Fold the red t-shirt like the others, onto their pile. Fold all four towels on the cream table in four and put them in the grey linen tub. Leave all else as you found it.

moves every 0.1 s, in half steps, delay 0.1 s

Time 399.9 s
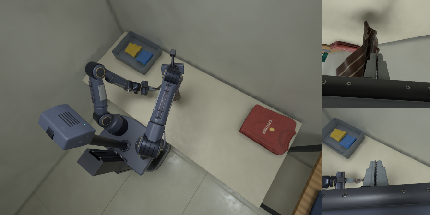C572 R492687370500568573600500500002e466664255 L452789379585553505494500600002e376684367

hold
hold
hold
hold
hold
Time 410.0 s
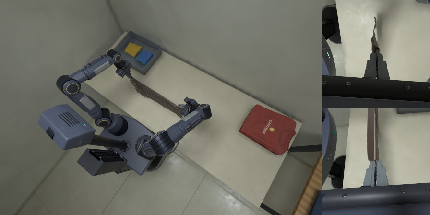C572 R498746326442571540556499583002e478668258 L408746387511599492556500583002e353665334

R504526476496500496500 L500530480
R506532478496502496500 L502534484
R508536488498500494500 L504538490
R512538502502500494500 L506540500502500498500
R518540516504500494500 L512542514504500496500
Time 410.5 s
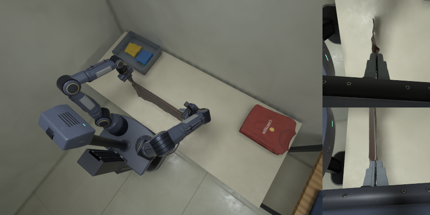C572 R500754321445574538556499583002e479669258 L409755383512599493556500583002e353665334

R520540524506500496500e520514544 L516540524506500496500
R520540526506500496500 L518540528506500496500
R518538528504500496500 L518538528506500496500
R518534526504500496500 L518536528504500496500
R518534526 L518534528
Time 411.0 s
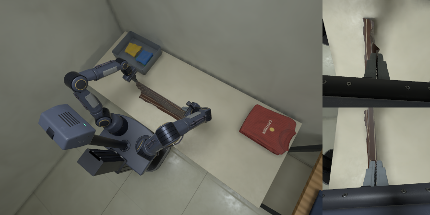C572 R505765328447574541556494582002e484672268 L414766390515599497556494583002e362667340

R520536528502500498500 L518536530504500498500
R520536530502500498500 L520534530
R520534530504500496500 L518536530504500496500
R520534530 L518534530
R518534528504502498500 L518534530504500498500
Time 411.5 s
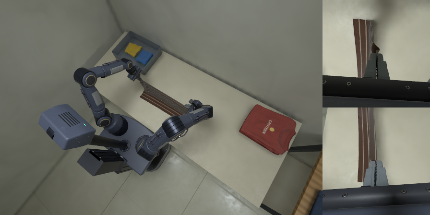C572 R511774336449574543556491582002e491679278 L420776398517599499556491582002e371671347

R520534528 L520534530504500498500
R520534528502500498500e520532538 L520536528
R518534528e516532538 L518534530502500498500
R518534530502500498500 L518536530
R520534528 L518534528502500498500
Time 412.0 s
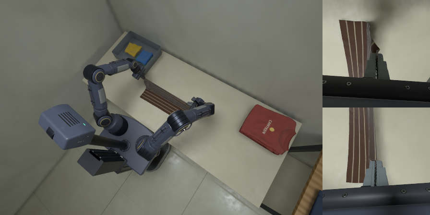C572 R517784344449574544556489582002e497687287 L425786407518598501556489582002e380677356

R520534528502500498500 L518534528
R520534528 L518534530504500498500
R518532528502500496500 L518532528
R516528524 L516528526
R514524520 L512524522
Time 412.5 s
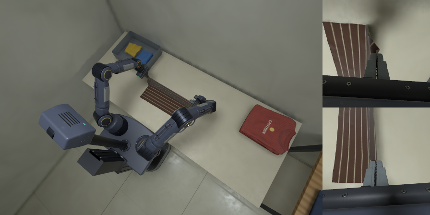C572 R522793352450574545556487582002e502696293 L431795414519598502556487582002e386685363

R512520516 L510520518502500498500
R508516514502502500500 L508516514
R506510510 L506512510
R504504506502500498500 L502506504
hold
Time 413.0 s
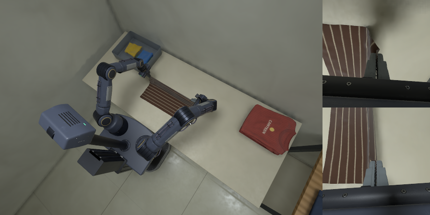C572 R525798356450573546556486582002e505703296 L434800419519598503556487582002e390690367

hold
hold
hold
hold
L498498500
hold
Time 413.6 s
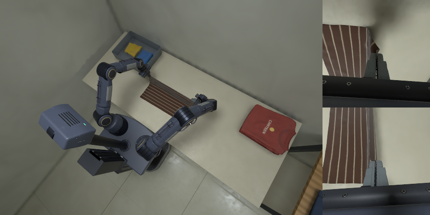C572 R525798357451574547556486582002e505703296 L434800419519598503556486582002e390690368

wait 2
L498498500
R496500494 L496498496
R492500488 L490500490502502498500
R488500482502500498500 L486500484504502498500
R486500478504500496500e494486492 L484502480506500496500
R482504472506500496500e496484488 L482504476506500496500
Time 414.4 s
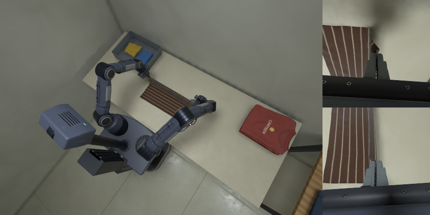C572 R523799354451573547556485581002e505702295 L432800417520598505556484581002e388689367

R478506468506500494500e500484482 L478506472506500496500
R478508466506500494500e500484480 L476508468508500496500
R476510462506500494500e502486478 L474510466508500494500
R474510462506500494500e502488478 L474510466508500494500
R474512464506500494500e502488480 L474512468506500496500
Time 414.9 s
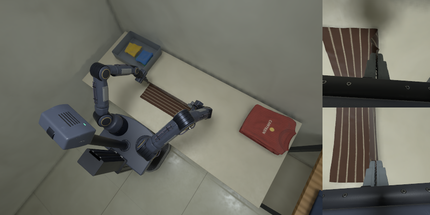C572 R518801346455573552555477580002e504697290 L426803409525596511555477580002e383684364

R476514464504500494500 L474516468506500496500
R476516462504500494500 L474518466506500496500
R476520462504500494500 L474520466506500496500
R476522466504500494500 L476520468504500496500
R478524466504500494500e524508462 L478520470504500496500
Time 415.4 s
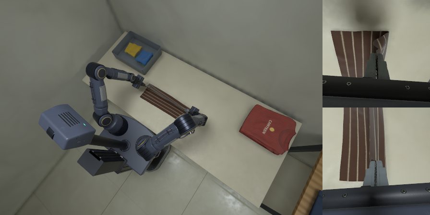C572 R511806336458572555554471579002e505694284 L420808400528595516554471579002e378683364

R478526468504500494500e541516428 L478522472506500496500
R480528468504502494500e547526412 L480526472
R482530470502502492500e545534414 L480530472504500498500
R484532474502502492500e539538424 L482532476504500496500
R484534476502502492500e537546430 L482534478506500496500
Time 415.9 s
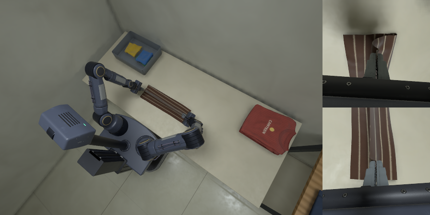C572 R505814329463573557553466578002e514699267 L414815393530593520553466578002e374686369

R484538478502502494500e533552436 L482536480
R488540480502502494500e530556444 L484536480504500498500
R490540482502502492500e526558450 L488538482504500496500
R490538486502502492500e524558450 L488538484506500496500
R492536490502502492500 L490534490506500496500
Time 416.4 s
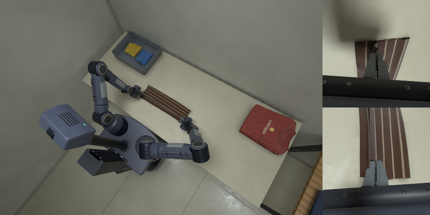C572 R502825324468574559552462577002e523712250 L411825388533591523552462576002e371695377

R494532490502502494500 L492530492504500496500
R496526492502502496500 L492526492
R498520494502502496500 L494520494502500498500
R500514496 L496514496
R500506498
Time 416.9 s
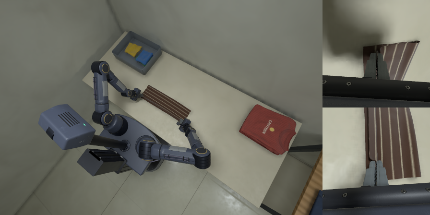C572 R501832322471574561551458575002e526724243 L410832386535590526551458575002e370705384

L498500500502500500500
hold
L498500500
hold
R502498498 L500494502
R504490502498500500500 L502486504498500500500
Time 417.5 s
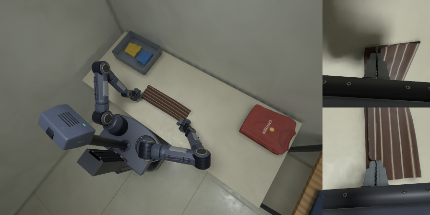C572 R501832322472574561551458575002e526725242 L409833386535590527551458575002e371706384

R506480506496500502500e494478516 L504480508496500502500
R510470512496500504500 L508472514496500502500
R512462516496500504500 L510464518496500502500
R514458518496498506500e488458524 L512460520494500504500
R518454522496498506500e488464518 L514458524494500504500
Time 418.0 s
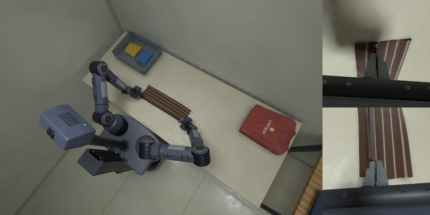C572 R503826325469575559552462576002e525718246 L412826389533591523552461576002e371699380

R518454524496500506500e488466520 L516458524494500504500
R518454526496500506500e486464528 L518458526496500504500
R520456528496498506500e486466532 L518458528496500502500
R520456528498498506500e486470530 L518460528494500502500
R520458528498500506500 L516460528494500504500
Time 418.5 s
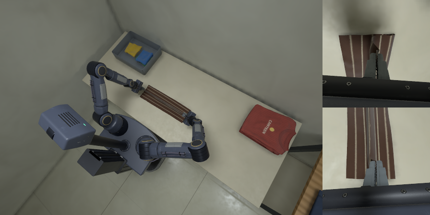C572 R508814332463574556553467578002e521709252 L417815396530593519553467578002e375688371

R520458530496500506500 L518460528494500504500
R520460530496498506500 L520460528496500504500
R522458530496498506500 L520460530494500504500
R522458530496500506500 L520460530494500504500
R522458532494500506500 L520462532494500504500
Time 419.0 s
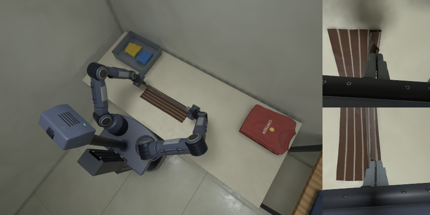C572 R514803341458574553554473580002e518703259 L423805404526595514554474580002e380683364

R522462534494500506500 L520466534494500504500
R524472536496500506500 L522474534494500504500
R524488536496500506500 L522488534494500504500
R524496536496500504500 L522498534
R520506532496500502500 L520508532496500502500
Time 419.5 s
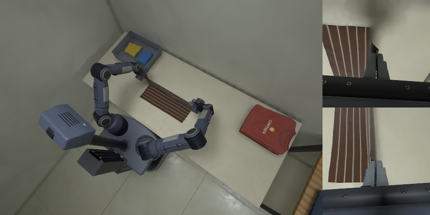C572 R521797350454573550555480581002e518704267 L429799413523597508555480581002e385684363

R516510526496500502500 L516510528
R514510520 L512510522498500502500
R508506514498500500500 L508506512
L502502504
R500500500
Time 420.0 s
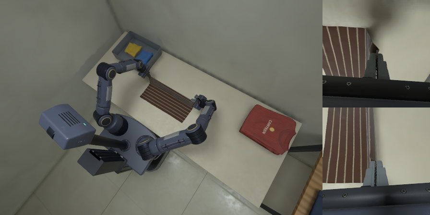C572 R525799356452574548556483581002e519709273 L433801419521598507556482581002e390690367

hold
hold
hold
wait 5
R494502492 L494502494
R490506486502500498500 L490506488500500498500
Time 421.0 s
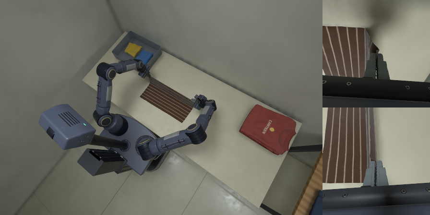C572 R525799356453574548556483581002e519710274 L433801419521597507556482581002e390690367

R486510480504500496500 L484510480502500498500
R484514476504500496500 L480514474504500498500
R480520472504500496500 L478518470504500496500
R478526468504500496500 L478522468504500496500
R476526468504500496500 L476524468506500496500
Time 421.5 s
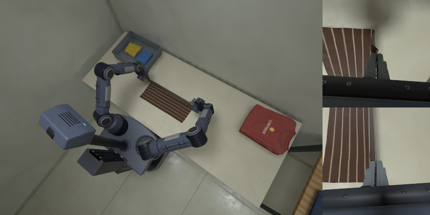C572 R521803351454573550555479581002e520709269 L430805414523597509555479581002e387688367

R476526468504500496500 L476526466506500496500
R478526468506500494500 L476524468504500496500
R478528468506502494500 L476524470504500496500
R478530468504502494500 L478528470506500496500
R478530468502500492500e506510482 L478530468506500496500
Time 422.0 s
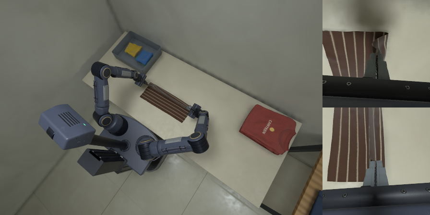C572 R515811343458573554555473579002e522710261 L424811406527595514554473580002e382687368

R480530470504500492500e506512482 L478530470506500496500
R478532470504502492500 L478530472506500496500
R478532470504502492500 L478532470506500496500
R480530470504502492500 L478530470506500496500
R478530468504502494500 L478530470506500496500
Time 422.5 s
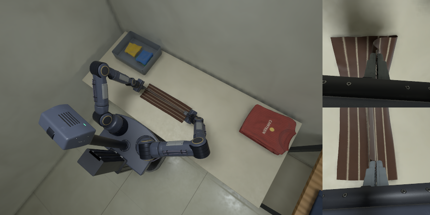C572 R510820335463573557553466578002e524714255 L418820398530593519553467578002e377692373

R478528468502502494500 L478528470506500496500
R478528468502502492500e508534460 L478528470504500496500
R478526470502502492500e508538454 L478528472504500496500
R480524472504502492500e506536458 L480524474506500496500
R484520476 L482520476504500496500
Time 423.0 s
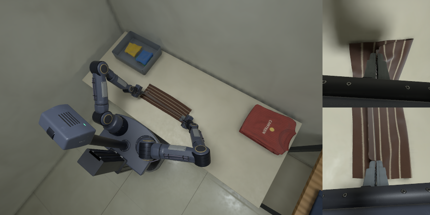C572 R504828327469574559552461576002e526723244 L413828390533591524552462576002e371700380

R486516480502500494500 L486516480504500496500
R490510486 L490512486
R494506490
hold
hold
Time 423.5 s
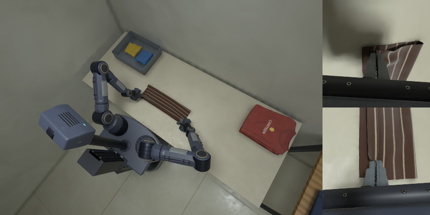C572 R501832323472574561551458575002e526727239 L410832386535590526551458575002e368705384

hold
R502492502 L500492502
R504484506498502502500 L502484506498500502500
R508474510498500504500 L506476512
R510470512498500504500 L508470516496500502500
R514462516496500506500 L512464520496500504500
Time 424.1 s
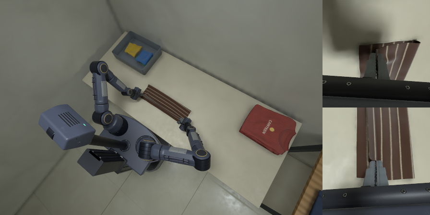C572 R502829324470574560552460575002e526724240 L411829388534591525552460576002e369702382

R516458520496500506500 L514460524496500504500
R518458524496498506500 L514460524496500504500
R518458526498498506500 L516458526494500504500
R518458526498498506500 L518460526494500504500
R518460526496500506500 L518460528494500502500
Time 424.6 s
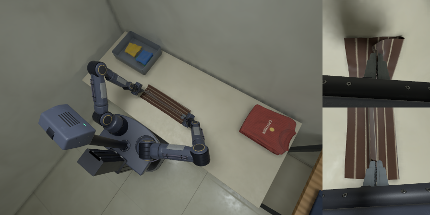C572 R506819330465574557553465577002e523714247 L415819394531593521553465577002e374691373

R520462526496500506500 L518462528496500502500
R520462528496498506500 L518462528496500504500
R520460528496498506500 L518462528494500504500
R520460528496500506500 L518460530494500504500
R520458528496500506500 L518460530494500504500
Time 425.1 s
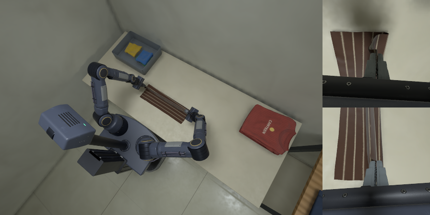C572 R512808338460574554554471579002e521708254 L421809401528595516554471579002e380684365

R522458530496500506500 L520460530494500504500
R522464530496500506500 L520464532494500504500
R522472532496500506500 L520472534494500504500
R522484534496498506500 L522486536494500504500
R522496534496498504500 L522498536494500504500
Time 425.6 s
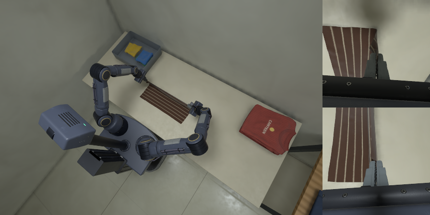C572 R518799346455573552556477580002e520706261 L427800410524596511555478580002e385683361

R522504532496500502500 L520506534
R520508530496502502500 L518508530498500502500
R516510524 L514510522498500500500
R512510516498500500500 L510510518498500500500
R506504508498500500500
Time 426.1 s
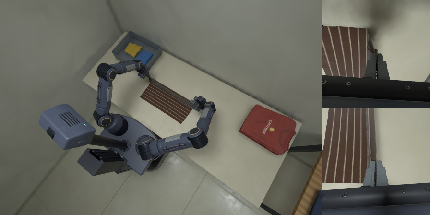C572 R524800355453573549556482581002e521712269 L432801418522597507556482581002e391689366

hold
R498498498
hold
hold
hold
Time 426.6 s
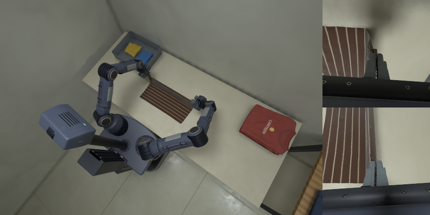C572 R525801356453573549556482581002e522713270 L433802419522597507556482581002e392690366

hold
hold
hold
hold
hold
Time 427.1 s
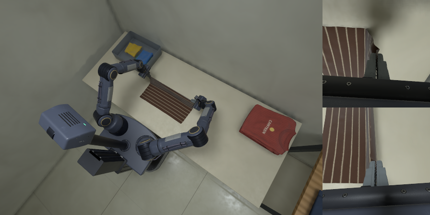C572 R525801356453573549556482581002e522713270 L433802419522597507556482581002e392690366

hold
R496504492500500498500 L494504494
R490508486502500498500 L490508488502500500500
R486512480502500496500 L484512482504500498500
R482518478504500496500 L480516476504500496500
R478522472504500494500 L478520470506500496500
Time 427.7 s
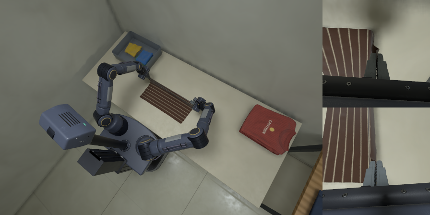C572 R523803353454573550556480581002e522712268 L431805417522597509555480581002e391690366

R476526470504500494500 L478524468506500496500
R478526468506500494500 L476526468506500496500
R476528468506500494500 L474528468506500496500
R478528468504500492500 L476528468506500496500
R478528470504500492500 L478528470506500496500
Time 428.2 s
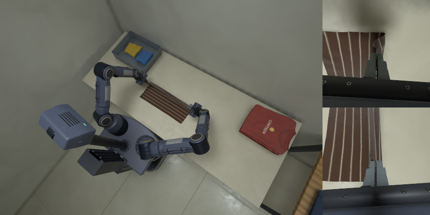C572 R517811345458573554554473579002e523713261 L425812409526596514555473579002e386688367

R480530470504502492500 L478528470506500496500
R478532470504502492500 L478530470506500494500
R478530470504502492500 L478530470508500494500
R480528470504502492500 L478530472508500494500
R480530470504502492500 L478530472506500496500
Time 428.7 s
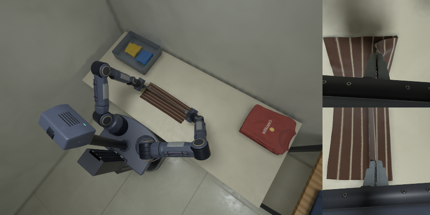C572 R511819338464574557553466578002e525717254 L420820401530593520553466578002e379692373

R480530472504502492500 L478530472504500496500
R480530470504502492500 L478532470506500496500
R480530470502502492500 L478530472506500496500
R482528474502502492500 L480526474504500496500
R484524478502500494500 L482524478504500496500
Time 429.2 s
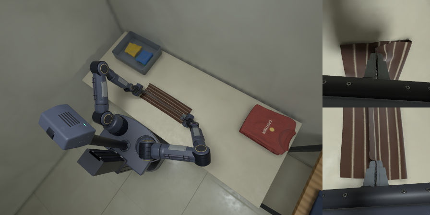C572 R506828330470574560552461576002e526723246 L415828394533591525552461576002e372700380

R486520480502500494500 L486520482
R490514486 L490514486502500498500e498518510
R494506492
L496502496
hold
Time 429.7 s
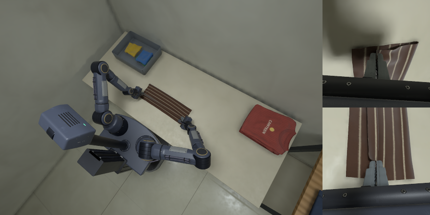C572 R504832327472574561551458575002e527728242 L412832390535590526551458575002e369705384

R500500498
hold
R500500498500502498500
R498502492504502496500 L496500496504500498500
R494502488506502494500 L494500492508500494500
R492500484506502494500 L492500490510500494500
R490498486506502492500 L492498492508500494500
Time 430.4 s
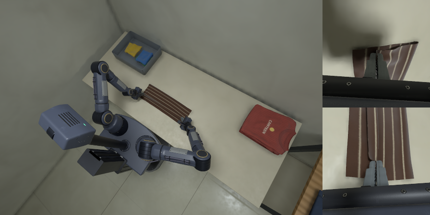C572 R503832326474573563551455574002e527730238 L412833389536589529551455574002e367707385

L494498494
R498500494 L496498498502500498500
hold
hold
R498494498498502498534 L496496496500500500538
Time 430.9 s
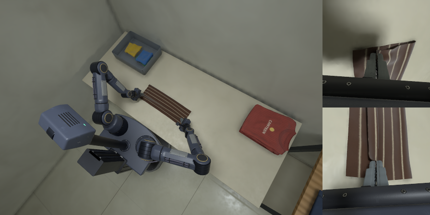C572 R502832324477572565549451572002e526732234 L411832388539587532549451572002e365709386

R498490496 L494494494
R496488494496502498500 L494492494500500502500
R494488494494502498500 L494490494498500502500
R492488492494502498500 L494488492496500502500
R492488492494502498500 L494490492496500502500
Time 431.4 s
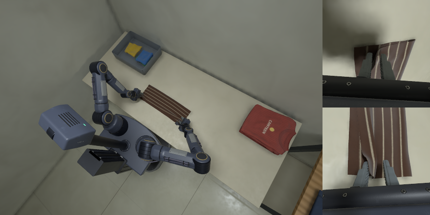C572 R501830323479575563550453573034e526727236 L410831387537587531550453573023e365707385

R494492494 L496494492
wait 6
R498498500
hold
hold
hold
R498498496498500500500 L496498496498500500500
R496498494 L494496494
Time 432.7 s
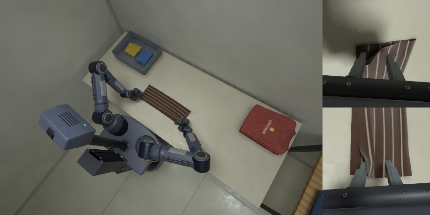C572 R501829322480576561550454573036e525724238 L410830386537588530550454573040e365705384

R492496492498502500500 L494496492498500502500
R492496490496502500500 L494496490498500502500
R494494488494502500500 L492494490496500502500
R494492488494500500500 L490492490496500502500
R492490486494502500500 L490490488494500502500
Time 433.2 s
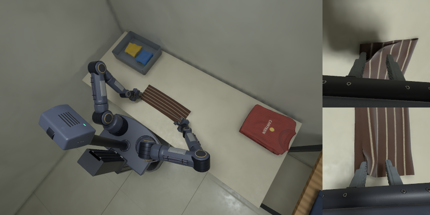C572 R499828320480578559551457574036e525720239 L408829384535589527551457574040e365703383

R494488486492502500500 L490488488494500504500
R496486486488502500500 L490484490492500506500
R496482486486502500500 L490480490492500506500
R498476486486504498500 L490476490490500506500
R500474486484504498500 L490474490490500506500
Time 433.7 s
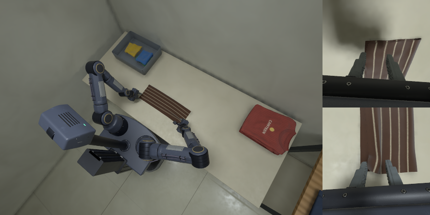C572 R498825317481583552553464577036e521710245 L406825381532592522553464577040e366697379

R500474486484504498500 L494474492490500506500
R502474486486506500500 L494476494492504508500
R506474484484516502500 L496476496496514510500
R510476482484526504500 L498478498498524512500
R512476480484532504500 L500478500500530514500
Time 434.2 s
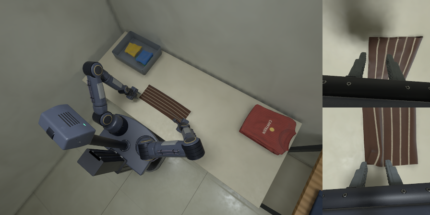C572 R499818313485590541558475577036e513695255 L404819380526596514558473577040e370687371

R516476478484532504500 L500478502500532516500
R518476478484532504500 L500478502500532514500
R520476478482532504500 L500478502500532514500
R522476476482532504500 L500480502500532514500
R524476474484532504500 L500482502500532514500
